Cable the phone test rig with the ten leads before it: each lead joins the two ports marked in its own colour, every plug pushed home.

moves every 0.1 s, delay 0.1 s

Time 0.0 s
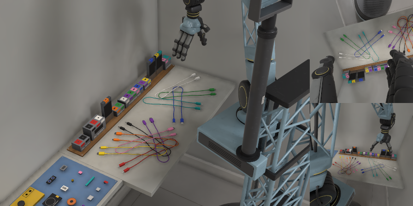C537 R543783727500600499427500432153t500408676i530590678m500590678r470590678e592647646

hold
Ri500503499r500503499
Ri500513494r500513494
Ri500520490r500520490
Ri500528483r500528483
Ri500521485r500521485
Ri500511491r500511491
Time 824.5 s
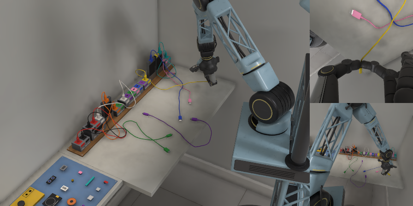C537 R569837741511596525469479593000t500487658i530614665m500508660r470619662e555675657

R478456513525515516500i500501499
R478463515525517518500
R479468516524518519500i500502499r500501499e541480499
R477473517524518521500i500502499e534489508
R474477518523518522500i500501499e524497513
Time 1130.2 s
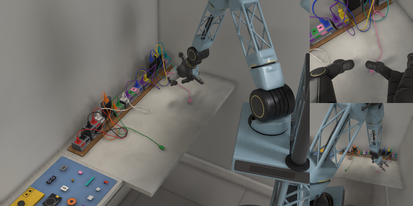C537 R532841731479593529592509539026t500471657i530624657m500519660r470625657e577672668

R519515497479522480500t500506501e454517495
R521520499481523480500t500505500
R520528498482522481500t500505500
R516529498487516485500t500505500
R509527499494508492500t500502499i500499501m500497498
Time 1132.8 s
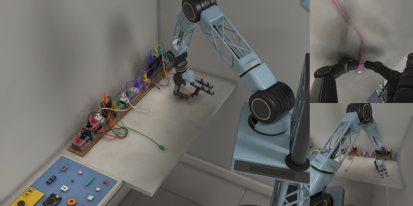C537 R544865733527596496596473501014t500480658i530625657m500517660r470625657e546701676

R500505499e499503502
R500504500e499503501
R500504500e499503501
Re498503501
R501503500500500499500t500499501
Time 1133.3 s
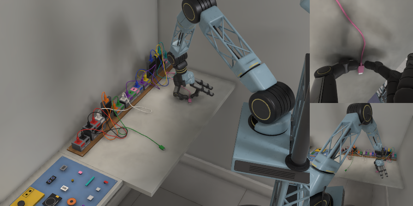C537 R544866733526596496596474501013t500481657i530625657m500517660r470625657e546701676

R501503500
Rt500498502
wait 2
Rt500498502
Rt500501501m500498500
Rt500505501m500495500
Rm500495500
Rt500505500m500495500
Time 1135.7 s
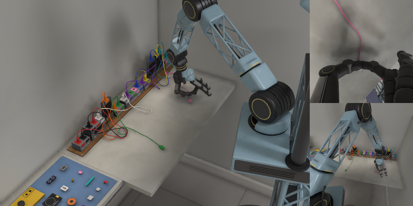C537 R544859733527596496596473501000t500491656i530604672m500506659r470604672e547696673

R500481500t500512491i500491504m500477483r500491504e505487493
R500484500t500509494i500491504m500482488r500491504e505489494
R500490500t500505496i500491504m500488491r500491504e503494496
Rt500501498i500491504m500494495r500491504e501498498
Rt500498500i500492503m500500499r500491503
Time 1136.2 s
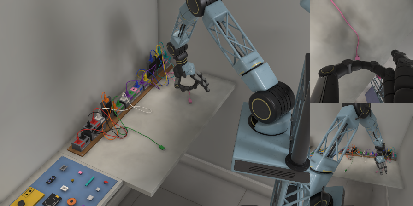C537 R544852733527596496596473501000t500489656i530591679m500506659r470590679e549691671

R500500500t500496501i500502499m500503501r500501499
Ri500511495r500511495
Ri500516492m500501500r500517492
Rt500507496i500516491m500488492r500517491
Rt500516491i500510494m500476483r500510494
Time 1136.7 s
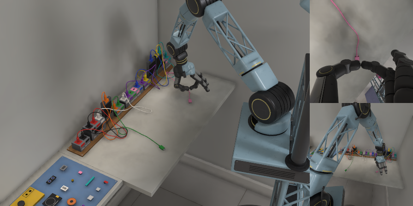C537 R544852733527596496596473501000t500486656i530598675m500509659r470598675e549691671

Rt500497502i500524483m500505503r500524483
Rt500498503m500505504
Rt500493502i500513491m500511503r500512491
R500503497t500492501i500505496m500511501r500504497
R500506493t500492500m500510500r500502499
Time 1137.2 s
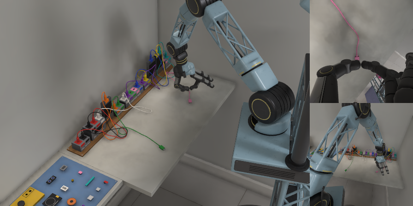C537 R544852733527596496596473501006t500484657i530624658m500513660r470622659e549691671

R500510490i500501499m500505500
R500512490t500498500r500501499
R500508494
R500503498t500501501m500499500
hold
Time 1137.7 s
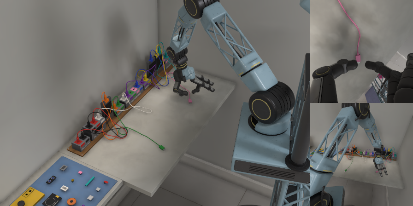C537 R544856729528596496596472501019t500478657i530625657m500520660r470624657e547693670

hold
hold
Rt500501500m500499500
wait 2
R500503502500499501500t500501499m500499499
R500507505500497503500t500503498i500496503m500495497r500497503
R500510506500497503500t500501500i500499500m500499500r500501500
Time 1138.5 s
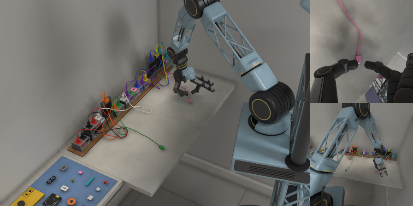C537 R544857730527596497596474502015t500480658i530625657m500518660r470624657e547693671

R500510506500497503500i500501499
R500510505500497503500r500501499
R501510504500498503500m500501501
R501510503
R499509501500499501500
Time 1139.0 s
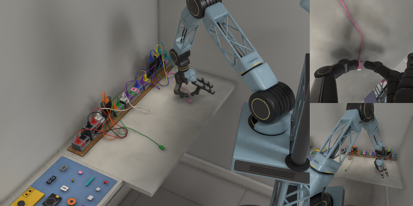C537 R544863733522598497597479506013t500481658i530625657m500517660r470624657e550697676

R499507500
R500506500
R501505500e502503504
R500505500
R500504500
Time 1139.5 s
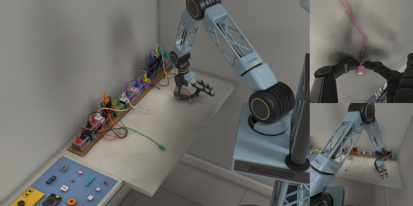C537 R544866733521598497597479507013t500481658i530625657m500517660r470624657e550699678

R500503500
hold
Rt500499501
Rt500498501
hold
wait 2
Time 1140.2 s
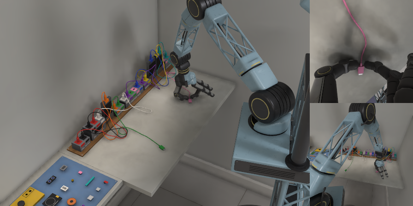C537 R544867733521598498598480507013t500481657i530625657m500517660r470624657e551699678

Rt500501501m500498500
Rt500504501m500495500
Rm500495500
Rt500504500m500495500
R501502499t500504500m500495500
Rt500504500m500495500
Rt500504500m500496500
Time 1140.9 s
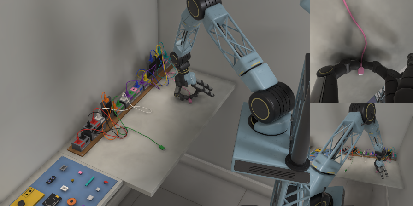C537 R544867733521598498598480507001t500486658i530625657m500510660r470624657e551699678

R501502500t500504500
Rt500503498i500499502m500493496r500499501
Rt500510493i500494505m500481486r500494505
Rt500518487i500493506m500470476r500493506
Rt500520486i500490508m500468474r500492506
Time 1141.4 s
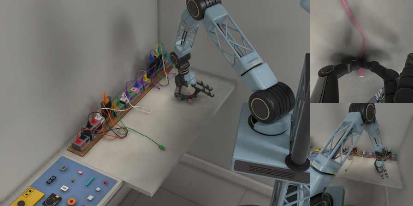C537 R544867733521598498598479507000t500488657i530620661m500508660r470621660e551699678

Ri500494505r500492506
Ri500496503m500468474r500492506
Rt500520486i500498502r500492505
R501502499r500492505
Ri500498501r500492505
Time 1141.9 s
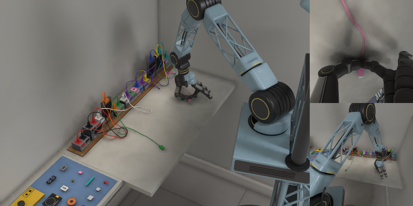C537 R544867733521598498598479507000t500488658i530610669m500508660r470609669e550699678

R501499499m500467473r500492505
R501496499r500492504
R500493500i500502499m500469475r500493504
R500490500t500517489i500502499m500473480r500492504
R500487500t500514491i500499500m500477484r500491504
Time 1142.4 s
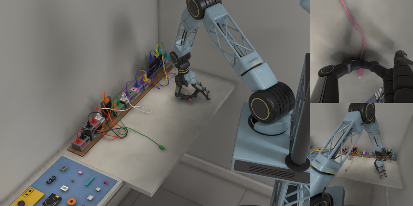C537 R544866733521598498598479507000t500488658i530604673m500507661r470599675e551698678

R500483500t500511493i500499500m500482488r500494502
R500480500t500511494i500501499m500482489
R501479500i500498501r500501499
R501480500
R500483499t500511493m500482488r500503499
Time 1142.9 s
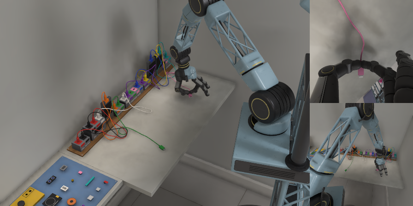C537 R544856733521598498598479507000t500488659i530603673m500507661r470591677e553691673

R500490499
hold
hold
hold
hold
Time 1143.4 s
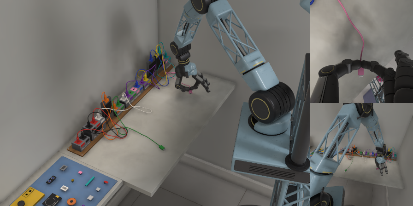C537 R544852733521598497598479507000t500488659i530601674m500507661r470594677e554689672

hold
hold
R495490499502499501500
R488479498504498503500e505482486
R475470494512493508500t500512492m500480486r500501500e505469471
R464468492520489512500t500511493i500499500m500482488e501463457
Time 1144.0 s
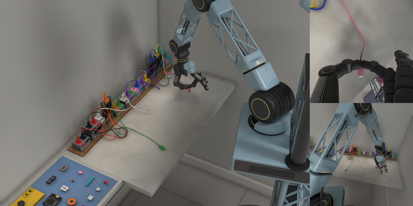C537 R539845732516599506598484510000t500488659i530601674m500507661r470594677e555682666

R460472491524486514500t500512492m500480486
R461479491524486515500t500515490i500499500m500477483
R464485493523487515500t500517488i500497501m500474480
R465488493522487514500t500519487m500471477
R466490493521487514500t500520485i500496501m500468474
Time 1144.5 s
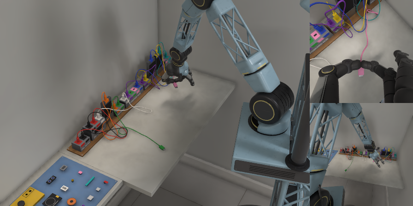C537 R518834729485588545595501531000t500488659i530598675m500507661r470595677e548672644

R468493495521487514500t500522484i500497501m500466472
R469495497521488514500m500466471
R468496497521488514500
R467497497521488514500e463533497
R468499499521488514500e461540502
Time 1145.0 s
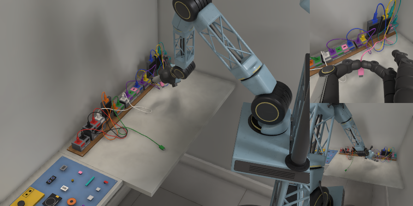C537 R501830727454560565584508553000t500489659i530595676m500507662r470595677e532681637

R466501499521488515500e462548508
R465503500521488516500e466554517
R462505501522487517500e476557533
R458508504523486518500e488561550
R455514507522486518500e499565560
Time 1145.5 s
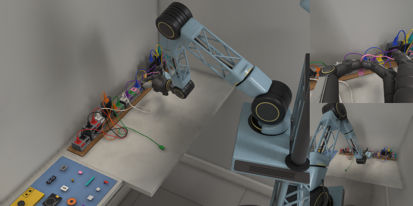C537 R480831727427519566568505573000t500489659i530595676m500507662r470595677e518707648

R455521511519488516500e508565562
R460523513514492512500e514557555
R474519513507495507500e514538539
R487513509e508521520
R495507504501499500500e503510508
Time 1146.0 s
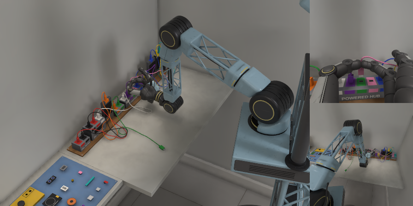C537 R463839732419493558558501582000t500489659i530595676m500507662r470595677e522729671

Rm500466472r500499500e501503502
Rt500518487i500497502m500470477r500498501
Rt500515490i500492503m500475482r500495502
Rt500512492i500493503m500480486r500495502
Rt500511493i500498500m500481488r500498501
